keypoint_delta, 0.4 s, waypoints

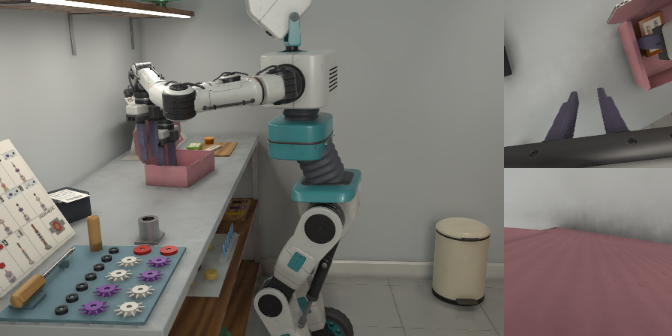R -317 481 1785, 0 100 0, 30 0 95, 65. L -337 367 1592, 0 100 0, 54 0 84, 35. Base. Camera 512, -1 25 97, 100 3 0

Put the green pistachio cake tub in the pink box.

R505421509499499501500499501 L500500500499500501500500500 B500500500
